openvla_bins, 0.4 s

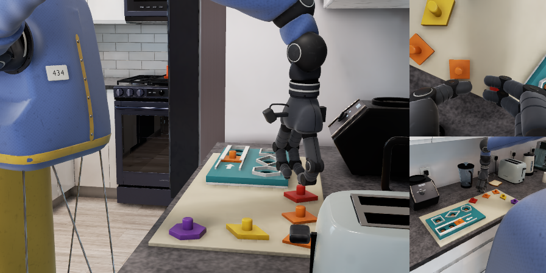R 193 89 1070, -2 96 27, -27 -26 93, 21, tips 0 -22 158, 15 21 160, -15 21 160. Camera 370, 0 -98 -19

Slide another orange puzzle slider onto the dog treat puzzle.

127 151 97 125 123 126 35 128 128 128 128 128 128 128 128 128
